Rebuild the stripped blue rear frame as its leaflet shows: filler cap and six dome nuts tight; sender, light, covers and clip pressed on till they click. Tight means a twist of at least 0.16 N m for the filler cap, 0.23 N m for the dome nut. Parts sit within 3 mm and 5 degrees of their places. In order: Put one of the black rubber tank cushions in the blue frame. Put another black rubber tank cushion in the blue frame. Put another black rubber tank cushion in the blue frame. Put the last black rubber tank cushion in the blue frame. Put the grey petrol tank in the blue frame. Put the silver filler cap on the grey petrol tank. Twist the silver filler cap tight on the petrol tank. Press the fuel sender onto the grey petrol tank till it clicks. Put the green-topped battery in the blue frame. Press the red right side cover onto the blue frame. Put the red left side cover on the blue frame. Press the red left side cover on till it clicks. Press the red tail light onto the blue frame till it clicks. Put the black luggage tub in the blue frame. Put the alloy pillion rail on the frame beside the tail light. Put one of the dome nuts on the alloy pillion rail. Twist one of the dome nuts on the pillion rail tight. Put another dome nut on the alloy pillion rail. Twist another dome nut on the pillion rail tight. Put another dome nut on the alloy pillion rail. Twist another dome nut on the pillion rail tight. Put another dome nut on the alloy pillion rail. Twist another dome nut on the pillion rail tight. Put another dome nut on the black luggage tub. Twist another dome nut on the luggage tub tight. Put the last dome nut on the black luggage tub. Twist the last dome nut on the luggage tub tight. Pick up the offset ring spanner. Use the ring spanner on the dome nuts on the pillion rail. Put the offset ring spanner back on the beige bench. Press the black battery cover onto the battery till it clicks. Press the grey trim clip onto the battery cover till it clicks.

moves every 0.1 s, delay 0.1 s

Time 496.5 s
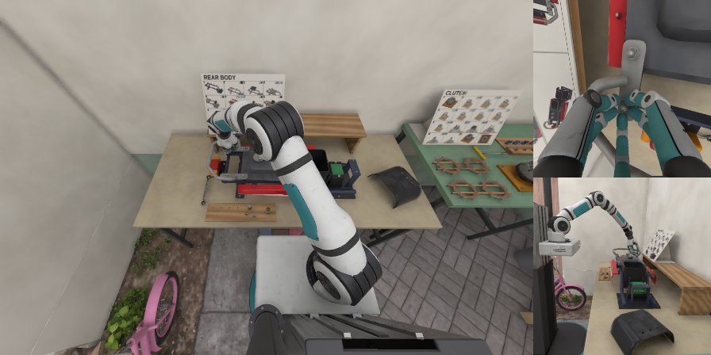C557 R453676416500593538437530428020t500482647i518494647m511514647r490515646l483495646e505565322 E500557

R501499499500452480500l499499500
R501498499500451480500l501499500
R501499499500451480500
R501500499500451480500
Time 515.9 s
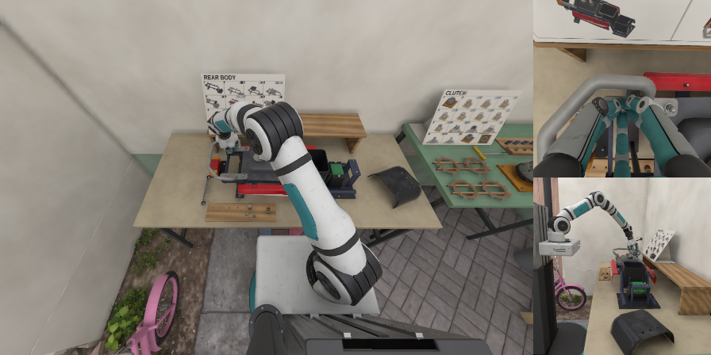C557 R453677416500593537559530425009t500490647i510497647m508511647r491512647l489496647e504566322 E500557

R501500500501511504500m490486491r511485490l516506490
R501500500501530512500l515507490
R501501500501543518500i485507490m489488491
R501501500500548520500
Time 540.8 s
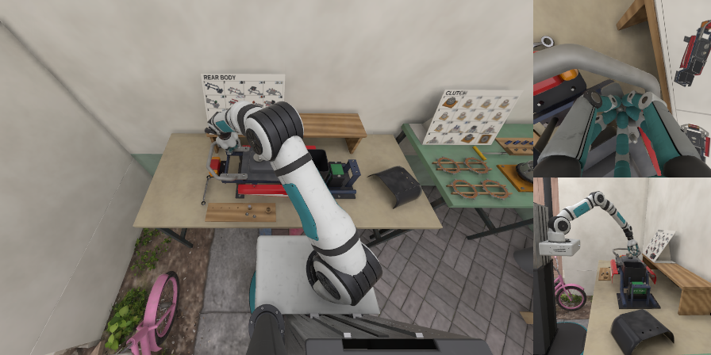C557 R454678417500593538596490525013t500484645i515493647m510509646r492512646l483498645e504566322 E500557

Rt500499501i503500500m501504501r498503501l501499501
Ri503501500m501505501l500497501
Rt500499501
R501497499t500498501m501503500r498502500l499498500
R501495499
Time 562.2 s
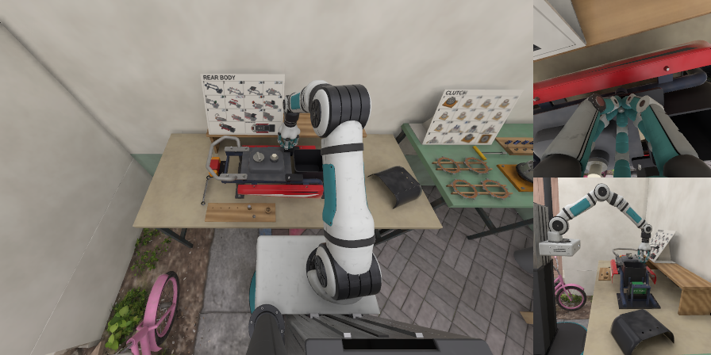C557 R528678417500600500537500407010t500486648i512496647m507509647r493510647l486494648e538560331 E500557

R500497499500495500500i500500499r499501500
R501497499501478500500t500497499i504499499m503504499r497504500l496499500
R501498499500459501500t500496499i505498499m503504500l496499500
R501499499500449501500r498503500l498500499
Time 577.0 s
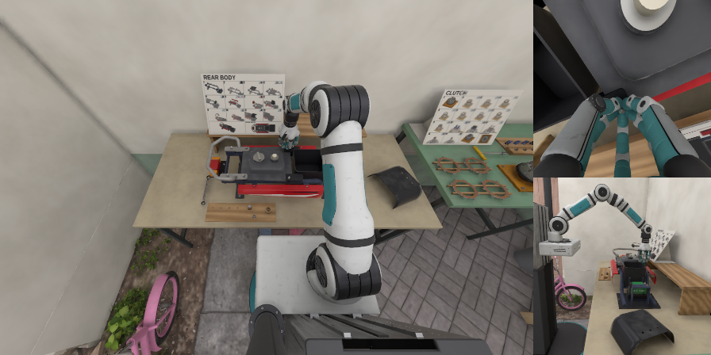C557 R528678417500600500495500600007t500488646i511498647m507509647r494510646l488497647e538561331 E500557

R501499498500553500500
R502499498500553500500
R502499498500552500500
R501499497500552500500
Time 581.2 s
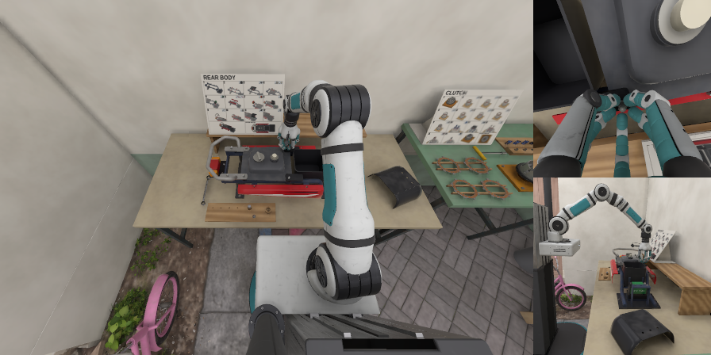C557 R528678417500600500452500588020t500482646i517494646m510515646r490514647l483494647e538561331 E500557

R500499499500447500500
R501499499500448500500
R501499499500448500500
R501499499500448500500
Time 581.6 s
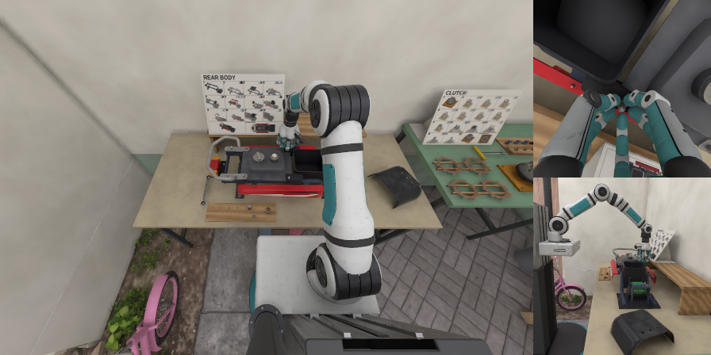C557 R528678417500600500404500529020t500482646i517494646m510515646r490514647l483494647e538561331 E500557

R501499499500448500500
R501498499500448500500
R501498499500448500500
R501499499500448500500
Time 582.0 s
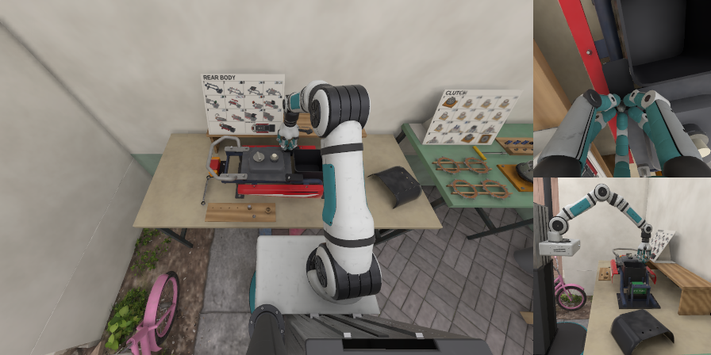C557 R528677417500600499411500454020t500482646i517494646m510515646r490514647l483494647e538561331 E500557

R501500499500448501500
R501501499500448501500
R501502499500451500500
R501501499500469500500
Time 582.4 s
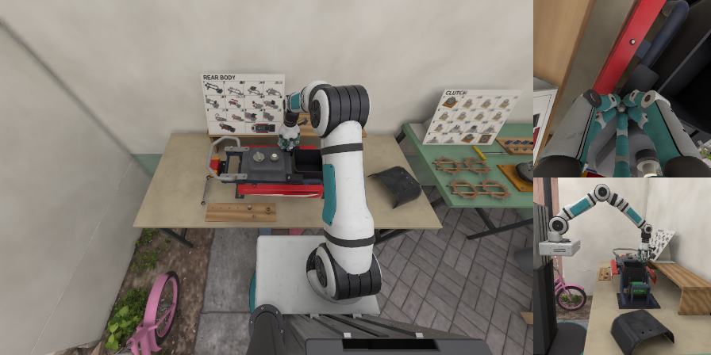C557 R528678417500600499467500405020t500482646i517494646m510515646r490514647l483494647e538561331 E500557

hold
R501499499
R501499499501500500500
hold
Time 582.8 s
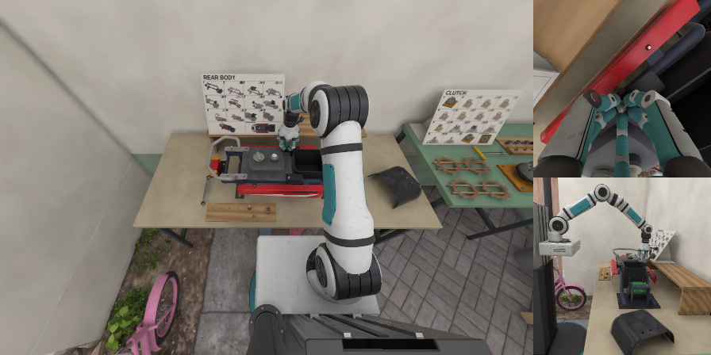C557 R528679417500600500485500401020t500482646i517494646m510515646r490514647l483494647e538561331 E500557

hold
Rt500501500i499501500m500499500r501499500l502501500
Rt500505500i496502500m498497500r503496500l505502500
hold
Rt500505500i496501500m497497500r503496500l505502500
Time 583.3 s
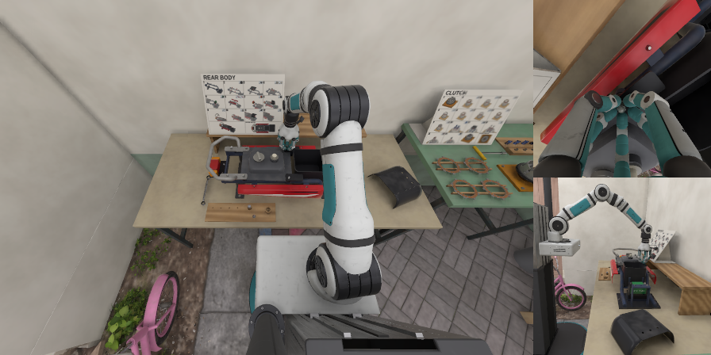C557 R528678417500600500485500401015t500485646i515495647m510513646r491512647l485495647e538561331 E500557

Rt500499500i495501500m497496500r503496500l506502500
Rt500499500i495501500r501499500l501500499
Ri500500499m497496500
Rt500504498i495502496m497496497r504495496l507502496
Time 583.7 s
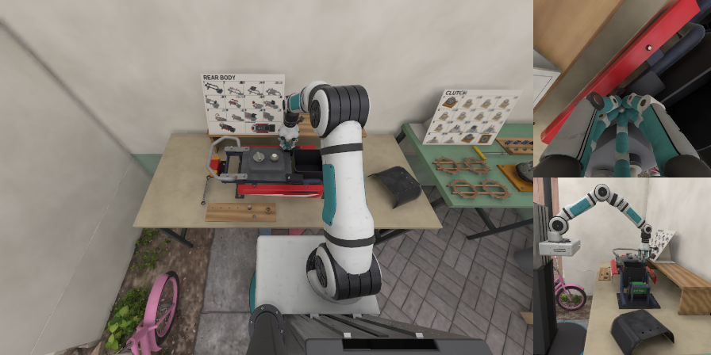C557 R528678417500600500485500401011t500485647i513496648m508510647r492510648l487496648e538561331 E500557

Rt500508496i490504493m495492494r507490493l513504493
Rt500509496i488504494m494492493r508489493l515505493
R501499499500504500500
R501499499500521500500i488503494m494491494
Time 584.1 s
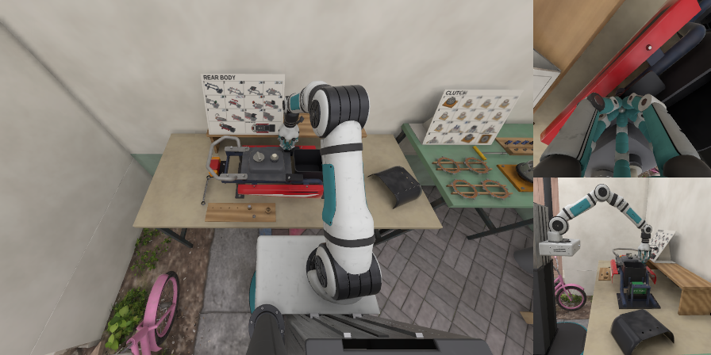C557 R528679417500600500485500401008t500487646i512496647m507510646r493509647l489496647e538561331 E500557

R501499499500540500500i487504493l514505492
R501499499500550500500t500508495i486504491m493491493r507489492l514504491
R502499499500552500500t500510494i485505490m492490492r507488491l516503490
R502499498500553500500t500511494i484505490m491489492r507486491l518502489
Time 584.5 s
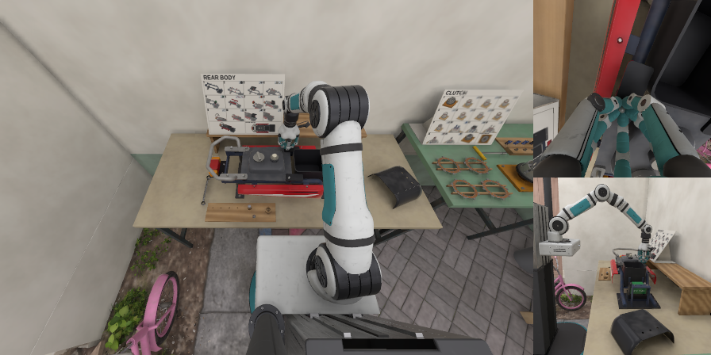C557 R528679417500600500433500426007t500487646i512496646m507509646r495510646l489498647e538561331 E500557

R502499498500553500500i485505491m491490492
R502499498500552500500l518501489
R502499498500552500500
R501499498500552500500
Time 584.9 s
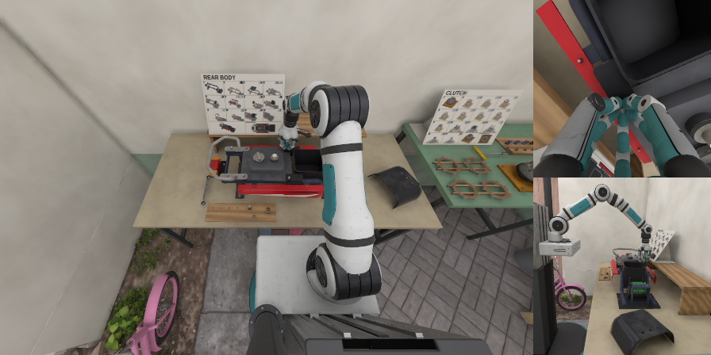C557 R528679417500600500400500494007t500487646i511497646m507509646r495510647l489498647e538561331 E500557

R501499498500552500500
R501499498500552500500
R502499498500552500500r507485490l519500489
R501499498500552500500
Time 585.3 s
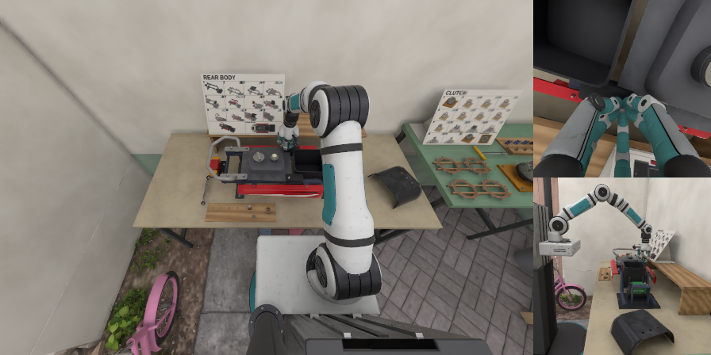C557 R528679417500600500424500565007t500487646i512497646m507509646r495510647l489498647e538561331 E500557

R501499498500552500500
R501499497500552500500
R501499497500553500500
R501499498500553501500
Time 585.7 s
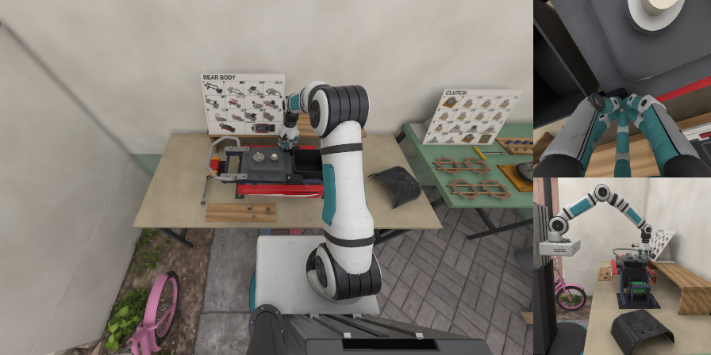C557 R528679417501600500501500600007t500487646i512497646m507509646r495509646l489498647e538561331 E500557

R501499498500552501500t501510494m491491493r506485491
R501499498500552500500
R501499498500552500500
R500499498500552500500
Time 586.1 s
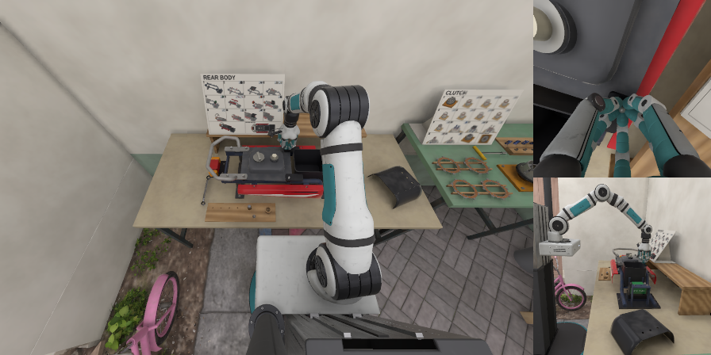C557 R528679417500600500563500578007t500487646i512498647m507509646r494509646l490497647e538561331 E500557

R500499498500552500500
R500499498500552500500t501510494i483502490r507487491l518503489
R500499498500552500500
R500499498500552500500
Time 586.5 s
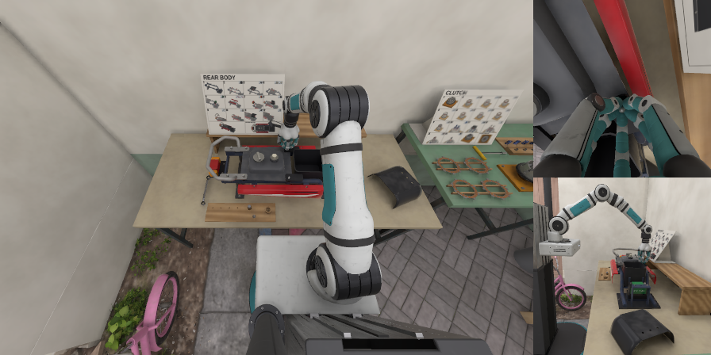C557 R528679417501600500600500503007t500487646i512498647m506510646r494508646l490496647e538561331 E500557

R500499499500552500500
R500499499501552500500t501510494i483501490m493490493l518504488
R501499499501552500500
R501499499500553500500t501511494m494490494r507488492
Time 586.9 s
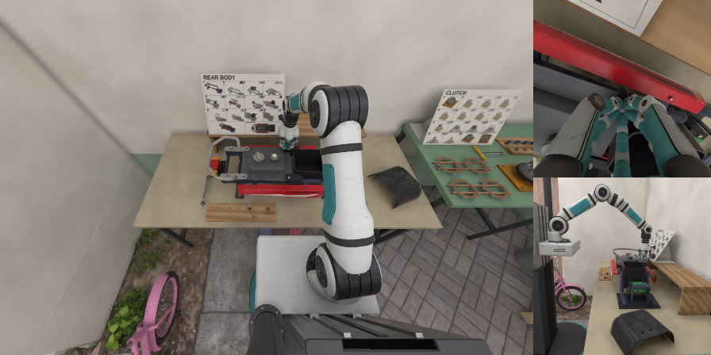C557 R528679417500600500574500432007t500487646i512498647m506509646r494508646l490496647e538561332 E500557

R501499499500548500500
R501499499500529500500t501511494
Rt501511494i482501490
Rt501511494
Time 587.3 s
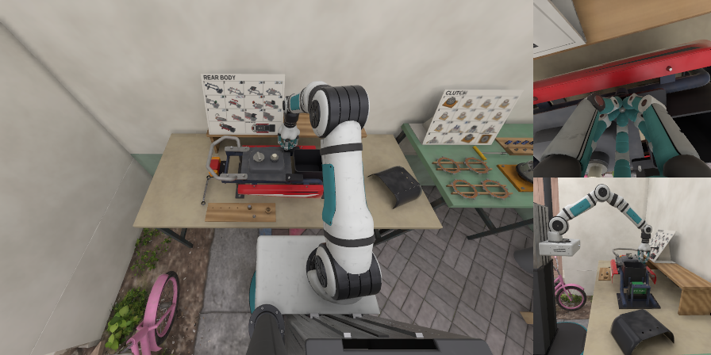C557 R528679417500600499537499407007t500487646i512497647m507509646r495508646l490496647e538561332 E500557

Rt501511493
Rt501508496i487501493m495494496r505492495l513503492
R501498499t500502499i496500498m499498499r501498499l504501498
Rt500499500i501500500m500501500r499500500l499500500
R501498499
R501497499501499500500t500500499m501500499r500500499l500500499
R501496499t500499499i501500499m501501499r500501499l500500499
R501496499500494500500t500497499i503499499m502502499r498503499l498499499
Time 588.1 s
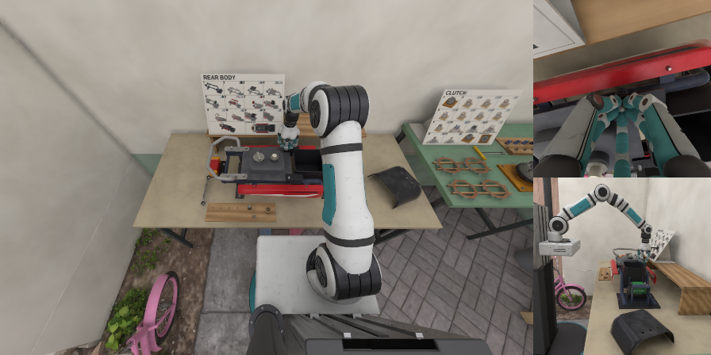C557 R528678417500600500537500407011t500485647i514497647m507510646r493510647l487496647e538561331 E500557

R501498499499476500500t500496500m502503500l497499499
R501500499500457500500t500498500i503499500r497504500l496498500
R501499499500449500500t500500501i501499501m502502501
R501498499500448500500
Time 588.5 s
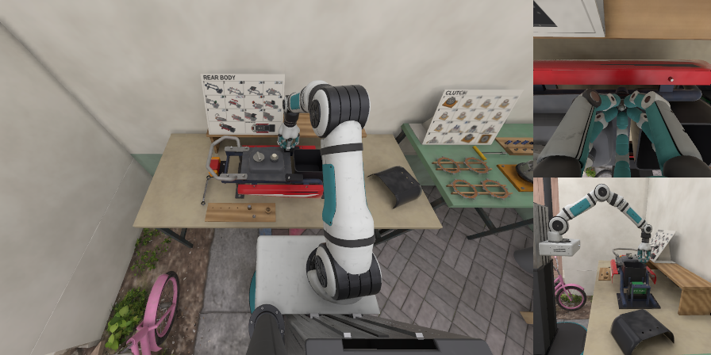C557 R528678417500600500566500425017t500482646i517496646m509513646r491513646l485495646e538561331 E500557

R501499499500448501500i500499500l499500500
R501500499500448501500
R501499499500448500500m500501500
R501499499500447500500
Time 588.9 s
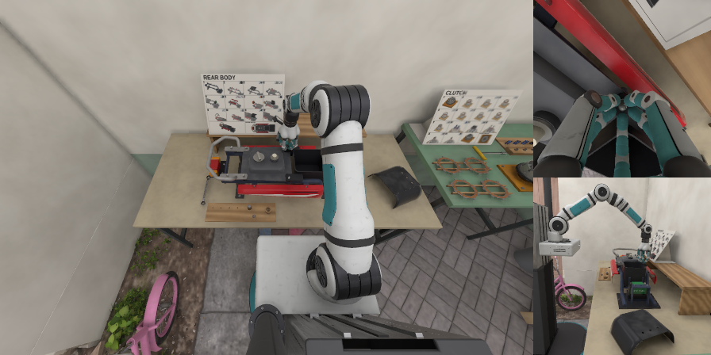C557 R528678417500600500600500501019t500482647i517495647m511514646r490515646l483494647e538561331 E500557

R501499499500447500500
R501499499500448500500
R501499499500448500500
R501499499500448500500
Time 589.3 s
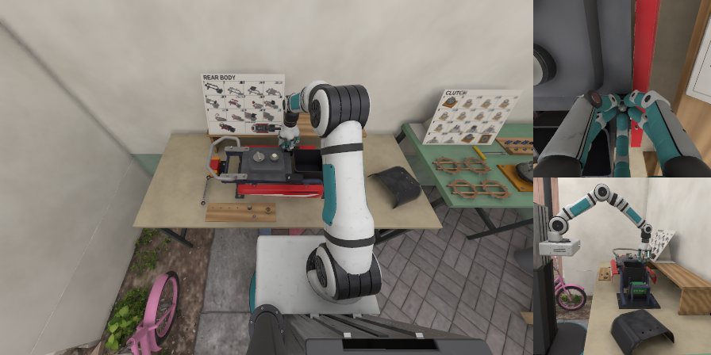C557 R528678417500600500577500564020t500482647i517495646m510515646r490515646l483494647e538561331 E500557

R501499499499448500500
R501499499499448500500
R501499499500447501500
R501499499500447501500
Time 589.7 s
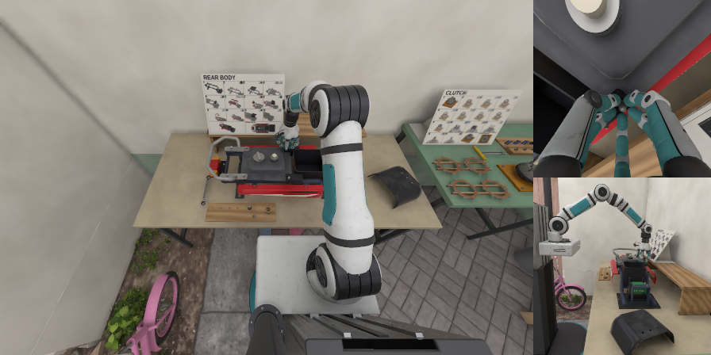C557 R528678417500600499501500600020t500482647i517495646m510515646r490515646l483494647e538561331 E500557

R501498499500448500500
R500499499500448500500
R500499499500448500500
R501499499500448500500
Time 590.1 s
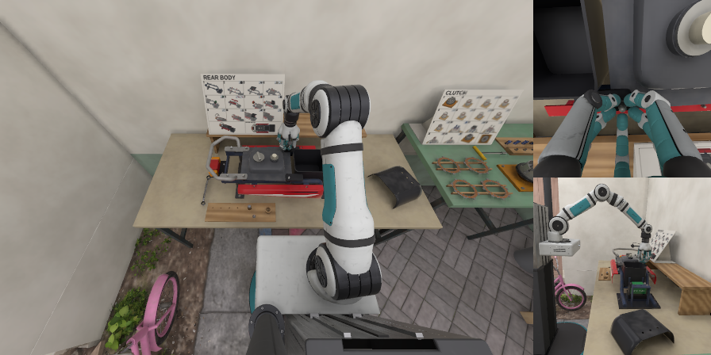C557 R528678417500600500438500579020t500482647i517495646m510515646r490515646l483494647e538561331 E500557

R501499499500448500500
R501499499500448500500
R501499499500447501500
R501499499500447501500
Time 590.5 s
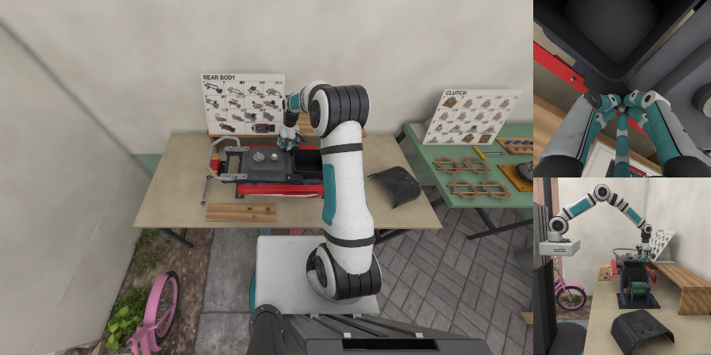C557 R528678417501600500401501513020t500482647i517495646m510515646r490515646l483494647e538561331 E500557

R501500499500448500500
R501502499500449500500
R501502499500465500500
R501500499501486500500
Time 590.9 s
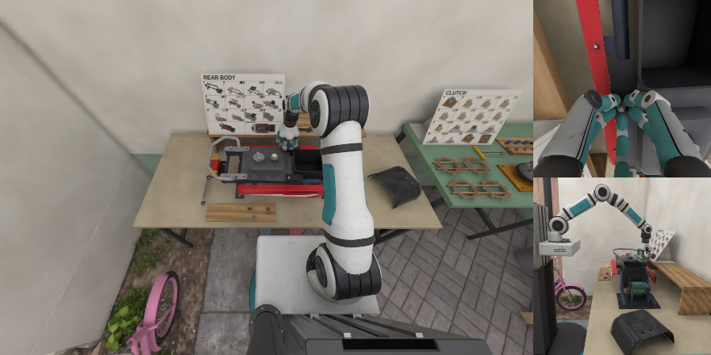C557 R528679417500600499420500441020t500482647i517495646m510515646r490515646l483494647e538561332 E500557

R501499499
hold
hold
hold
Rt500503500i497500500m499498500r501498500l502501500
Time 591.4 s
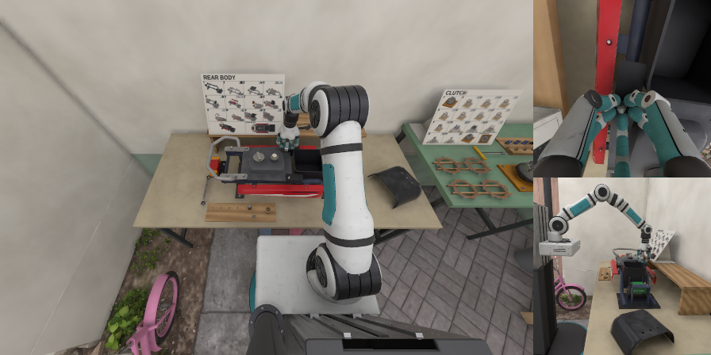C557 R528679417500600500428500431020t500482647i517495646m510515646r490515646l483494647e538561331 E500557

Rt500505500i495501500m497496500r502497500l505502500
Rt500505500r502497500
Rt500506500i495502500m497496500r502496500l505502500
Rt500500499i495502500m497496500r502496501l501500500
Ri495502500m497496500r503496500
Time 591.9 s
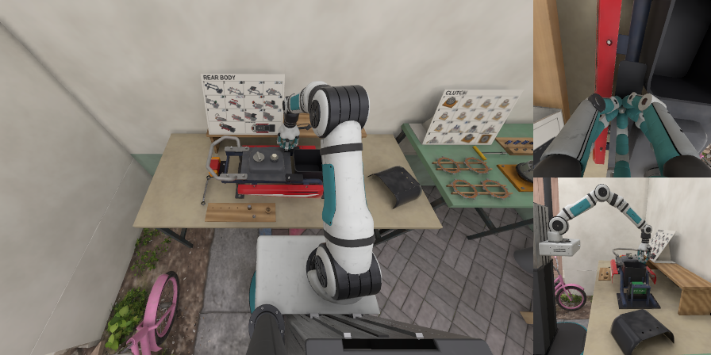C557 R528679417500600500427500431011t500487648i513496647m508511647r492512646l486496647e538561331 E500557

Rt500505498i496501498m498497498r502498498l505501498
Rt500510496i491503494m495493494r505494494l512504494
Rt500514494i486504490m492489491r508489491l517505490
Rt500513493i485504490m492488491r509488491l517505490
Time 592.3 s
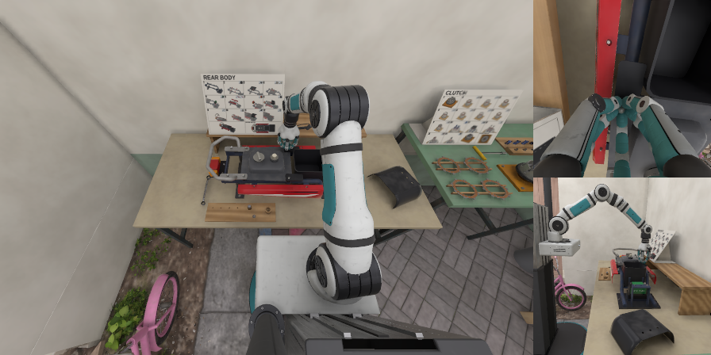C557 R528679417501600500427500431008t500488647i511497647m506509646r493510646l487497647e538561331 E500557

R501499499500508500500m492488491l517504490
R501498499500528500500
R501498498500546501500i486503491l517503490
R501498499500553501500
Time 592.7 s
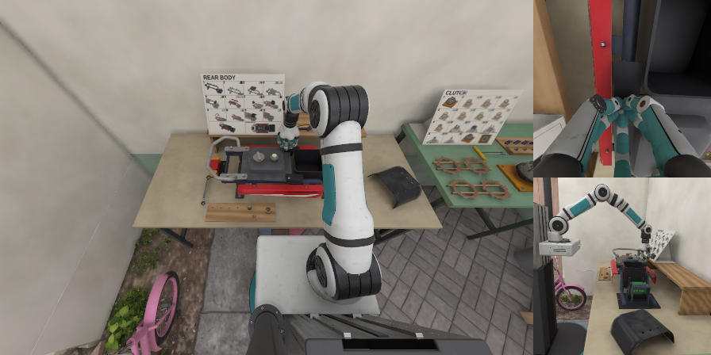C557 R528679417501600500416501445007t500488647i510497646m507509646r494511646l487498647e538561331 E500557

R501498499500554500500m491490492r506487492l518500490
R501499499500554500500
R501499499500554500500
R501498499500555500500
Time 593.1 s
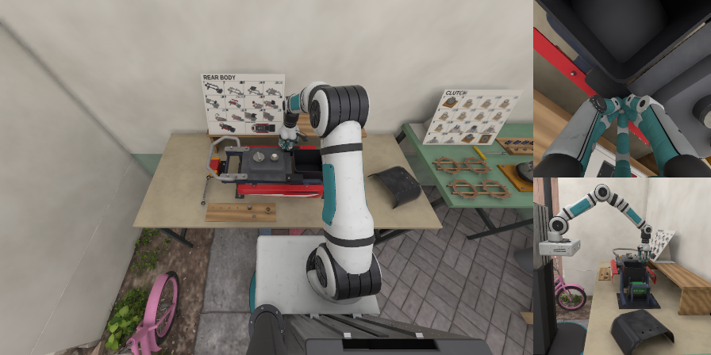C557 R528679417500600500402500521007t500488647i510496646m507508646r494511646l487498647e538561331 E500557

R501499499500555500500i486505491m490490492r505486491l518499490
R502499498500554500500
R502499498500554500500
R502499498500554500500
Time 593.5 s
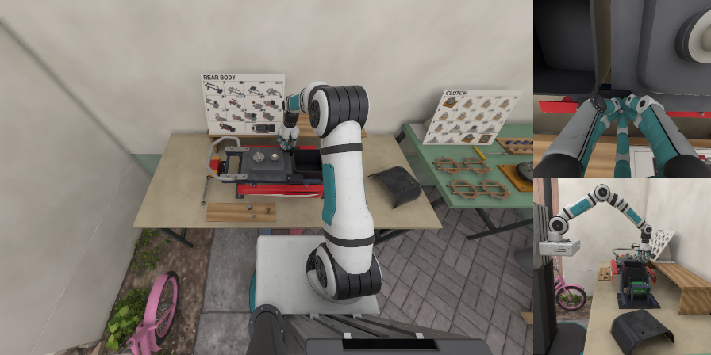C557 R528679417500600500447500585007t500489647i510497646m507509646r494511646l487498647e538561331 E500557

R502499498500554500500
R502499498500555500500m489490491r504485491l518499490
R502499498500555500500
R502499498500554500500
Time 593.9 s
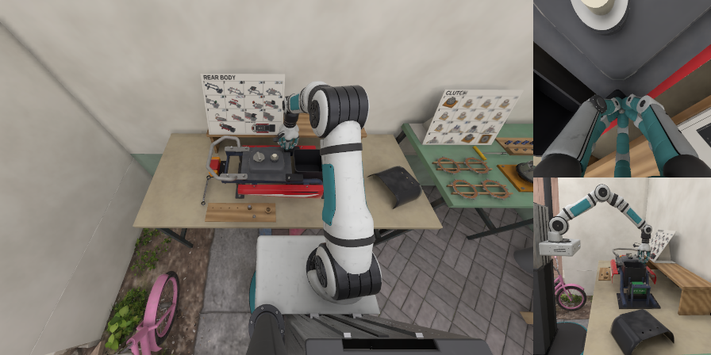C557 R528679417501600500524500597007t500489647i510497646m507509646r494511646l488497647e538561331 E500557

R502499498500554500500
R502499498501555500500
R502499497501555500500
R502499497500554500500
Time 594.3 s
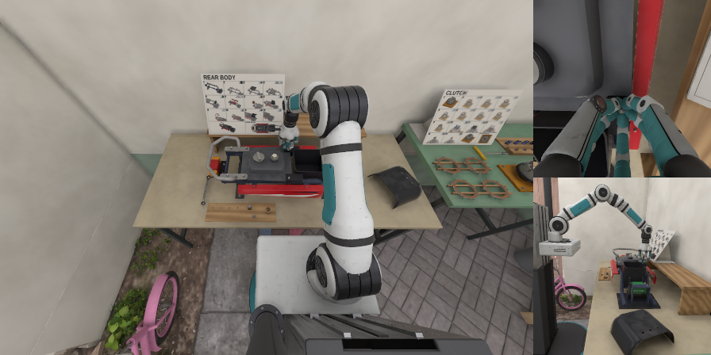C557 R528679417500600500586500550007t500489647i510496646m507509646r494510646l488497647e538561331 E500557

R502499497500554500500
R502499497500554500500i487507491m488492491r503485491l518498490
R501499498500555500500
R501499498500548500500
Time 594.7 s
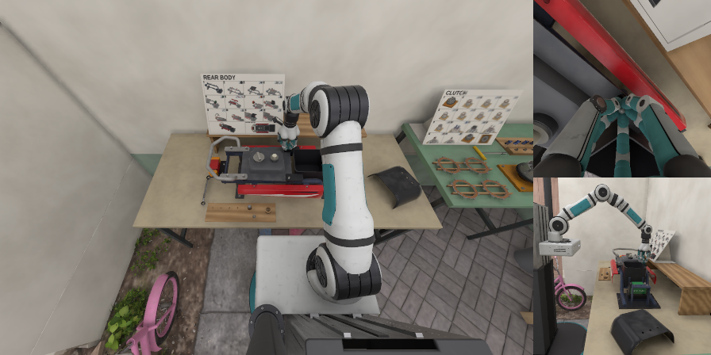C557 R528679417500600500596500474007t500489647i510495647m508508646r495510646l488497647e538561331 E500557

R501499497500528500500i488508491m487493492r502483491l515505490
Rl514508491
hold
hold
